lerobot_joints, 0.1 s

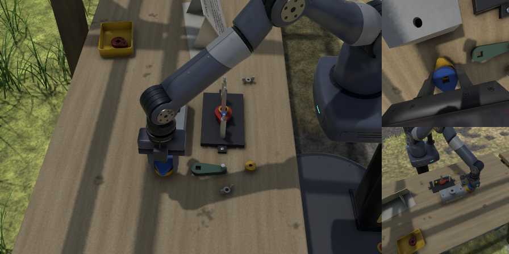R joints -28 65 54 0 61 -61, 588 285 34, 1 0 -100, -100 1 -1, 47. Torso joints 564. Base. Camera 471 964 958, 5 -66 -75, -100 -6 -1
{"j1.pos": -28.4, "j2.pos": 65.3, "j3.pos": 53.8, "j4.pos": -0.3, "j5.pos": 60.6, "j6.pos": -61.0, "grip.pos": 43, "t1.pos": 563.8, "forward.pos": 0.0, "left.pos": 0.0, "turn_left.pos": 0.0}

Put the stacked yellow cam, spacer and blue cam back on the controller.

{"j1.pos": -27.8, "j2.pos": 59.6, "j3.pos": 57.8, "j4.pos": -0.3, "j5.pos": 62.3, "j6.pos": -61.6, "grip.pos": 34, "t1.pos": 563.9, "forward.pos": -0.1, "left.pos": 0.0, "turn_left.pos": 0.0}
